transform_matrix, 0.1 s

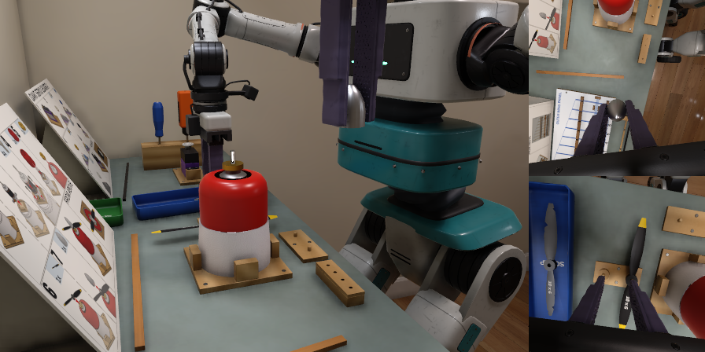R 425 -114 76, -1 -1 -100, 13 99 -1, 43. L 442 319 296, 0 0 -100, -99 -17 0, 31. Base. Camera 723 672 360, -45 -85 -28, -89 46 0
right matrix: -0.991 0.132 -0.007 0.425 0.132 0.991 -0.008 -0.114 0.005 -0.009 -1.000 0.076; gripper: 0.043
left matrix: 0.170 -0.985 -0.002 0.442 -0.985 -0.170 0.003 0.319 -0.003 0.002 -1.000 0.296; gripper: 0.031
base: 0.000 0.000 0.000

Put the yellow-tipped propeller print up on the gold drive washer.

right matrix: -0.991 0.135 -0.005 0.429 0.135 0.991 -0.001 -0.087 0.005 -0.001 -1.000 0.069
left matrix: 0.170 -0.985 -0.002 0.442 -0.985 -0.170 0.001 0.318 -0.002 0.002 -1.000 0.297; gripper: 0.000
